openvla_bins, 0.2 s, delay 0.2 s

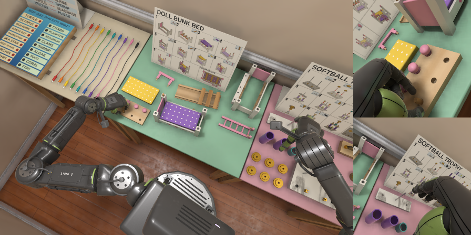R 378 55 756, 1 31 95, 60 -77 25, 96, tips 15 -12 123, 21 106 124, 4 106 125, -13 107 122, -28 104 102. L -260 -35 1094, 0 31 95, -82 55 -18, 11, tips 15 -28 124, 15 -66 125, 7 -43 74, -10 -40 66, -22 -40 59. Base. Camera 1829, -1 -31 -95

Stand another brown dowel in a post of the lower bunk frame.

128 128 128 128 128 128 255 128 128 128 128 128 128 128 128 128 128 128 128 128 128 128 128 128 128 128 128 128 13 128 124 128 128 131 127 128 128 128 128 128 128 128 128 128 128 128 128
